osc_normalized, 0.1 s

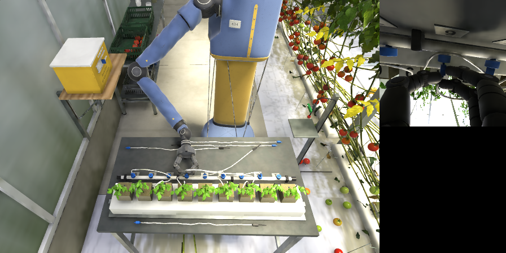R 870 -246 861, 98 18 -12, -19 98 -6, 0, tips 0 -14 158, 15 14 160, -15 2 158. Base. Camera 1507 -84 2056, -63 -13 -77, -15 99 -4

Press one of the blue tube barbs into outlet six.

[0.001, 0.000, -0.032, 0.000, 0.000, 0.000, 1.00, 0.000, 0.000, 0.000, 0.000, 0.000, 0.000, 0.000, 0.000, 0.000, 0.000, 0.000, 0.000]
